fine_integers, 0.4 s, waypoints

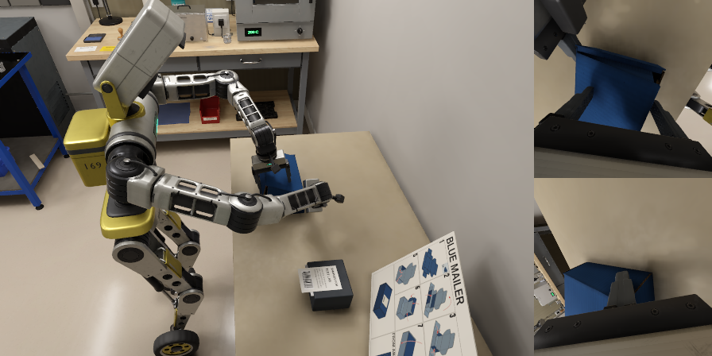R 579 -77 54, 4 64 -77, -6 -76 -64, 0. L 466 -28 112, 19 -1 -98, -98 9 -19, 99. Base. Camera 267 -887 945, 15 72 -68, 98 -20 0
57894,-7672,5382,-24428,896,-274,0,46619,-2844,11227,-20251,22138,-2102,9867,0,0,0

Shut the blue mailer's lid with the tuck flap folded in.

57857,-7617,5333,-24425,898,-275,0,45382,-2414,11060,-20468,22341,-1870,10432,-3,1,-1
